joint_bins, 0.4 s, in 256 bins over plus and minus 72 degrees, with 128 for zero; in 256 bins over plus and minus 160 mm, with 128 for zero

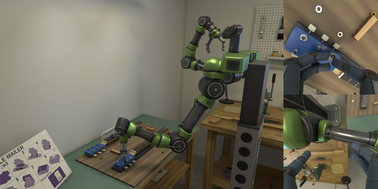R joints 14 93 114 9 104 -9, 222 -273 1548, -17 4 -98, 99 0 -17, 90, tips 0 -54 146, 12 53 147, -12 53 147. L joints 38 22 94 48 -112 105, 521 458 940, 3 -6 -100, 54 -84 7, 3, tips 0 11 130, 12 -11 131, -12 -7 130. Torso joints 636. Base. Camera -280 1441 1672, 54 -79 -27, -82 -57 1

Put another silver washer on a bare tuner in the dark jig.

128 128 128 128 128 128 182 128 128 128 128 128 128 128 128 128 130 129 126 127 129 126 0 128 128 128 128 128 128 128 128 128 128 128 128 128
